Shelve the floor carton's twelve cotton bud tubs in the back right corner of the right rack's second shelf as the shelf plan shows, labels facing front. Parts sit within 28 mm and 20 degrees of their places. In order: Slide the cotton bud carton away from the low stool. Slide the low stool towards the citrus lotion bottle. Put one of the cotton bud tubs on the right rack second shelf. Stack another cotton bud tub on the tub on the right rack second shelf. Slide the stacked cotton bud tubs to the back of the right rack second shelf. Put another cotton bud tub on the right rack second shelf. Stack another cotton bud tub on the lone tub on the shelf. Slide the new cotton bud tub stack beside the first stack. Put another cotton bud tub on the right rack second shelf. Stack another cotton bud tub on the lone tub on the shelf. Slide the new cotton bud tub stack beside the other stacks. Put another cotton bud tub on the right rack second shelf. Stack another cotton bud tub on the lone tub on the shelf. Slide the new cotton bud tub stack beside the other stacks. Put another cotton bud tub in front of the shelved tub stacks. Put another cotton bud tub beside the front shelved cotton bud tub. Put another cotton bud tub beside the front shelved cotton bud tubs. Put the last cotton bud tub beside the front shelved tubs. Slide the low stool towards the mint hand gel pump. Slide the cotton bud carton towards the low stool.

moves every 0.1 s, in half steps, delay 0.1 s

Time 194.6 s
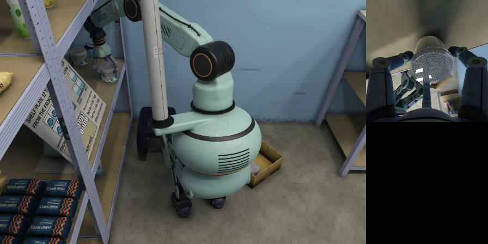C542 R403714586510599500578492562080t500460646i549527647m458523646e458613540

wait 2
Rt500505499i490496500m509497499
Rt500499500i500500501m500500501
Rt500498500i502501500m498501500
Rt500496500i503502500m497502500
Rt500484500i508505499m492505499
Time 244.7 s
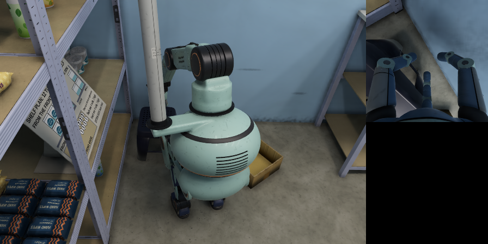C542 R464801629485591538587494549050t500467647i529516647m471517647e494676554

B496501500
B496501500
B497501500
B497501500
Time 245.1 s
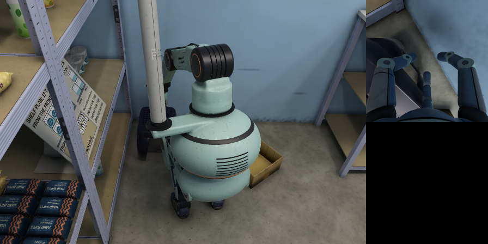C542 R464801627485591538587494549050t500467647i529516647m471517647e494676553

B496502500
B495502500
B495502500
B495501500
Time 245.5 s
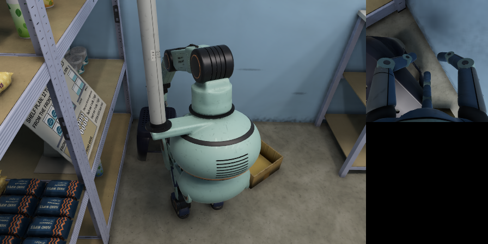C542 R464801625485591538587494549050t500467647i529516647m472517647e494676551

B495501500
B495502500
B495502500
Rm499499500 B495502500
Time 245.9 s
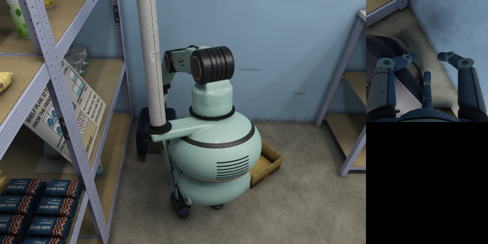C542 R464801623485591538587494549050t500467647i529516647m472517647e494676549

B495502500
B495502500
B495502500
B495502500
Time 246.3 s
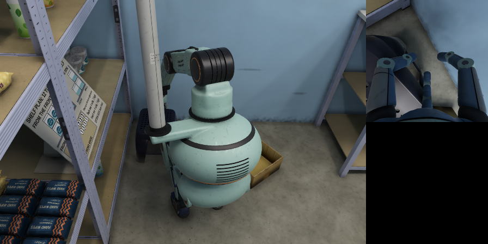C542 R464801620485591538587494549050t500467647i529516647m472517647e494676546

B495502500
Rm499499499 B496501500
B496501500
B495502500
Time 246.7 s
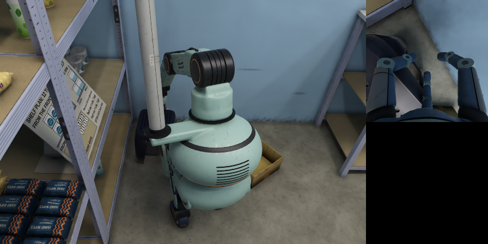C542 R464801618485591538587494549050t500467647i529516647m472516646e494676544

B495502500
B496502500
Rm499499501 B496501500
B496501500
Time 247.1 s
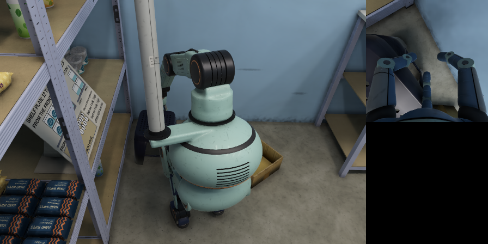C542 R464801616485591538587494549050t500467647i529516647m471516646e493676542

B497501500
B497501500
B497501500
hold
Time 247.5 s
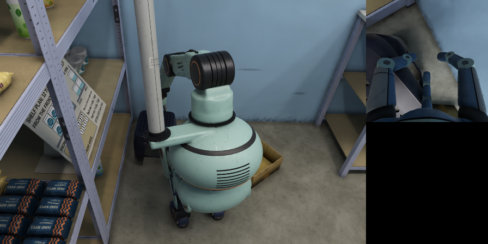C542 R464801615485592537587494549050t500467647i529516647m471516647e493676540

B498501500
Rm499500500
Rm499500500 B498501500
hold
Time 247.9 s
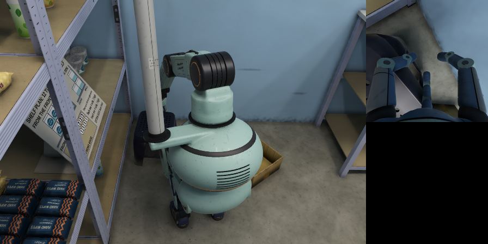C542 R464801614485591538587494549050t500467647i529516647m471516647e493676539

Rm500500499
Rm500500499
hold
Rm499500501 B498501500
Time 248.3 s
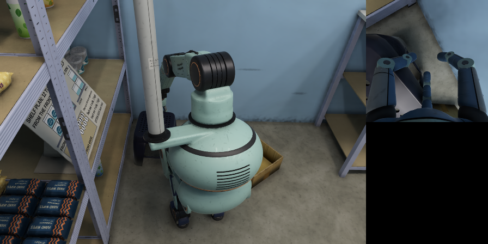C542 R463801614485591538587494549050t500467647i529516647m472516646e493676539

B496501500
R501500498 B495502500
B494502500
Rm500499500 B493503500
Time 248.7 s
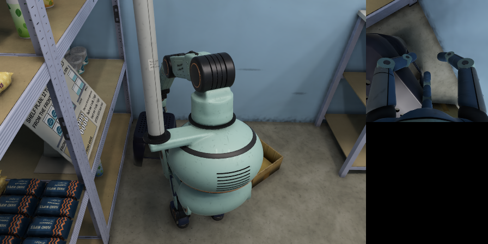C542 R463801612485591538587494549050t500467647i529516647m471517647e493676538

B492503500
B491503500
B491503500
B491503500
